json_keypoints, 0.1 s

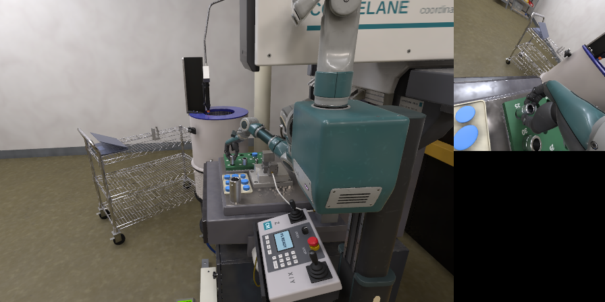R 234 -744 72, -1 0 -100, 73 -68 -1, 17, tips 15 31 124, 23 64 125, 5 63 125, -10 43 56, -22 41 51. Base. Camera 293 559 610, -2 -93 -36, -100 3 -3
{"arm": {"points": [235.2, -744.1, 192.4, 220.8, -731.2, 72.5, 248.0, -756.6, 72.3], "thumb": [15.4, 31.3, 123.7], "index": [23.3, 64.1, 124.8], "middle": [5.3, 63.0, 125.1], "ring": [-10.0, 43.0, 55.8], "little": [-21.9, 41.3, 51.0]}, "base": [0.0, 0.0, 0.000]}

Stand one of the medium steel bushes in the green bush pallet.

{"arm": {"points": [233.6, -743.0, 192.6, 224.7, -735.0, 72.7, 241.3, -750.5, 72.5], "thumb": [16.3, 46.8, 118.9], "index": [21.9, 56.7, 122.1], "middle": [6.0, 53.9, 121.0], "ring": [-10.2, 43.3, 55.7], "little": [-21.4, 41.3, 51.0]}}
